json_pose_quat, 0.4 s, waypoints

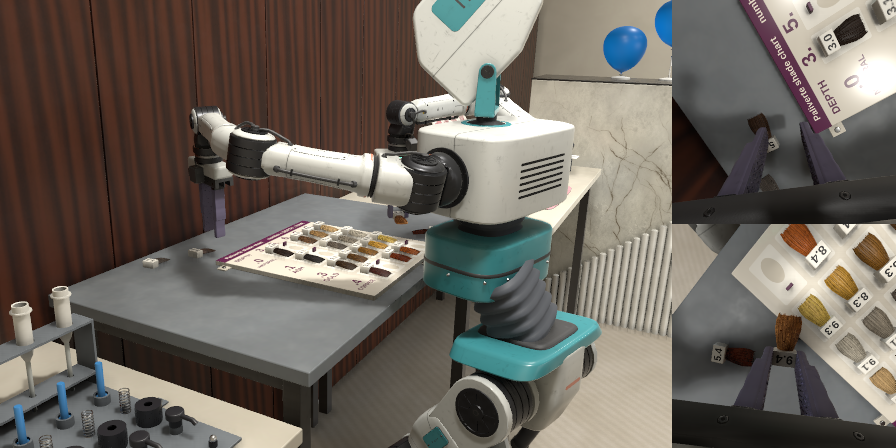R 380 -99 62, 0 0 -100, 62 78 0, 29. L 573 341 66, 4 -5 -100, -99 9 -5, 43. Base. Camera -677 1161 524, 68 -67 -29, -70 -72 1
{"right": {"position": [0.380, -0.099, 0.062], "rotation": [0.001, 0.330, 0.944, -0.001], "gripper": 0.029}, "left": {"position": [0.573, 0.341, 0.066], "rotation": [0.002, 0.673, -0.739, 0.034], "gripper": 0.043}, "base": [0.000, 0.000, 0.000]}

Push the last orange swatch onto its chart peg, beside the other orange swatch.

{"right": {"position": [0.327, -0.062, 0.053], "rotation": [0.000, 0.002, 1.000, -0.003], "gripper": 0.016}, "left": {"position": [0.605, 0.443, 0.054], "rotation": [-0.021, 0.795, -0.606, 0.023]}}
